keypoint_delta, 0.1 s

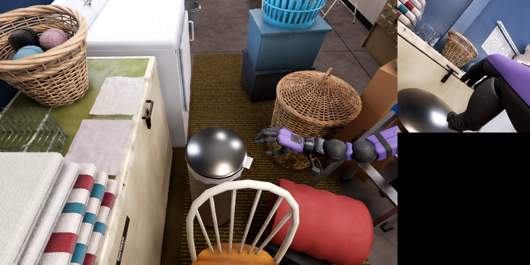R 228 695 502, -71 66 23, -63 -75 21, 60, tips 15 10 122, 21 85 123, 4 85 123, -12 85 120, -28 87 105. Base. Camera 1521, -2 77 64, 100 2 0

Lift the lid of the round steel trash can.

R500521500502503499497496501t500500500i500500500m500499500r500500500 B500500500
